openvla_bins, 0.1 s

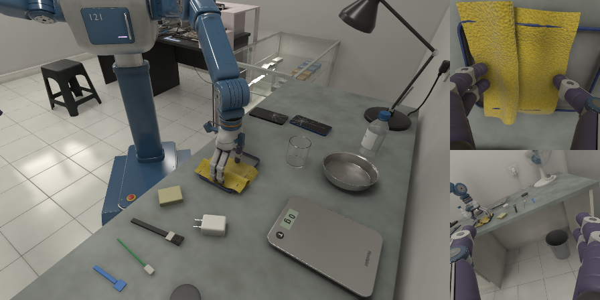R -651 -46 639, 83 43 -35, -55 75 -38, 126, tips 0 -75 146, 12 74 147, -12 74 147. L 13 51 742, -1 79 62, 56 -51 66, 85, tips 0 46 146, 12 -56 146, -12 -56 146. Camera 1316, 2 -79 -61

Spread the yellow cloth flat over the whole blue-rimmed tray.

128 128 128 128 128 128 255 128 128 128 128 128 128 128 128 128 128 128 128 128 128 128 180 128 128 128 128 128 128 128 128 128
